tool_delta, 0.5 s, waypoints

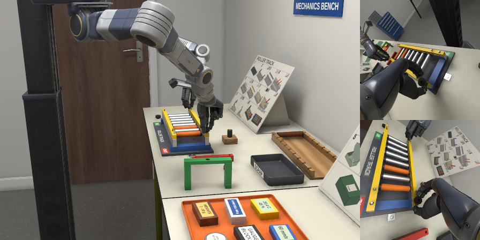R 86 420 1358, 0 100 0, 39 1 92, 30, tips 15 24 124, 24 69 125, 6 69 125, -10 40 66, -21 39 60. L 36 421 1705, 0 100 0, 43 0 90, 32, tips 15 -24 124, 24 -69 125, 7 -72 126, -10 -40 66, -22 -39 59. Base. Camera 511, 0 28 96, 100 2 0

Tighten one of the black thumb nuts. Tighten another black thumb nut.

R500501501500500500501i501503501m500500500r500500500l500500500 L501502501500500500499t500499500i500500500m499502499r500500500l500500500 B500500500
